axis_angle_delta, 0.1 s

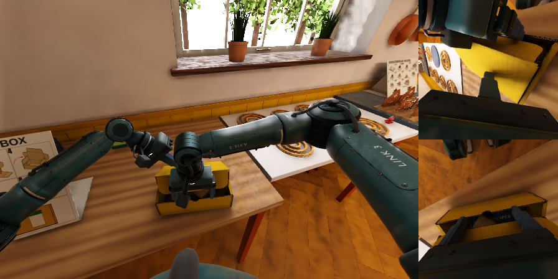R 394 2 87, 7 -1 -100, 0 100 -1, 100. L 483 47 141, 3 -65 -76, 2 76 -65, 0. Base. Head -7 37. Camera 115 -11 519, 79 -10 -60, -12 -99 0

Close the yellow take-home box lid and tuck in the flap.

right position: 0.3 0.0 0.2; rotation: 0.44 -0.53 -0.73 0.7; gripper: 10.0
left position: -0.2 0.0 -0.4; rotation: 0.65 0.71 -0.27 0.6; gripper: 0.0
base: 0.0 0.0 0.0
